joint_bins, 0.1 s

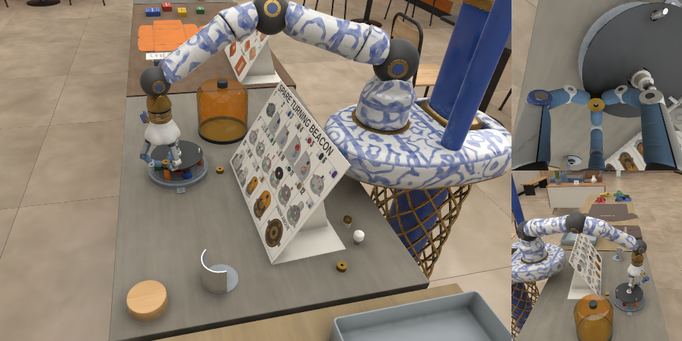R joints 23 69 35 62 -37 60 -168, 656 -64 64, -1 1 -100, -100 0 1, 19, tips 0 -19 132, 15 8 132, -15 8 132. Torso joints 582. Base. Camera 635 848 722, -20 -77 -60, -97 23 4

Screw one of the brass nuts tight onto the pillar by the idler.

128 129 128 127 128 128 128 8 128 128 128 128 128 128 128 128 128 128 128 128 128
